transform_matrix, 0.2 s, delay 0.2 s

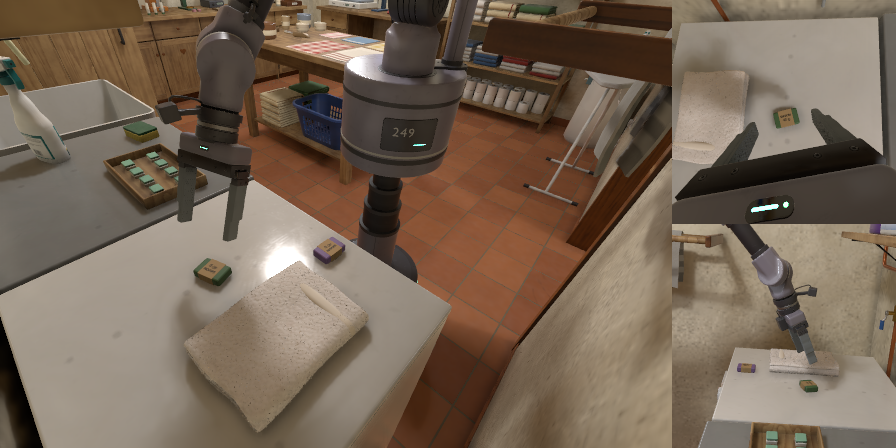R 525 -436 115, 38 -21 -90, -48 -88 0, 91. Camera 945 -243 469, -76 6 -65, 4 100 3
matrix: 0.788 -0.483 0.381 0.525 -0.436 -0.876 -0.208 -0.436 0.435 -0.002 -0.901 0.115; gripper: 0.091

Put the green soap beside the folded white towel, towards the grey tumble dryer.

done
